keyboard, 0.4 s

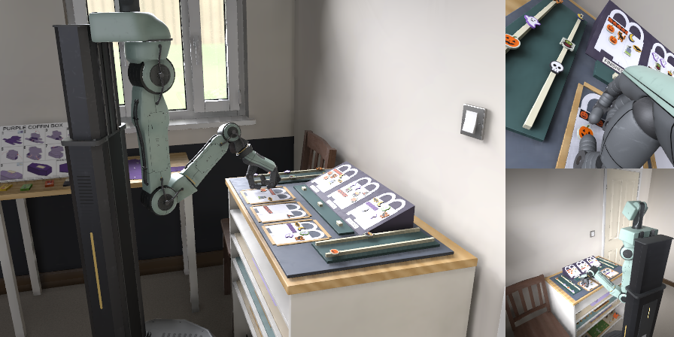R 31 604 1649, 1 100 0, 100 -1 4, 8, tips 22 36 129, 24 75 130, 8 52 87, -13 49 77. Base. Camera 619, -1 30 95, 100 2 0

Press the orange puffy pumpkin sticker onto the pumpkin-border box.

> a1 r1 s2 x7 thumb 0 3 0 index 0 -4 1 middle 0 1 3 ring 0 0 2
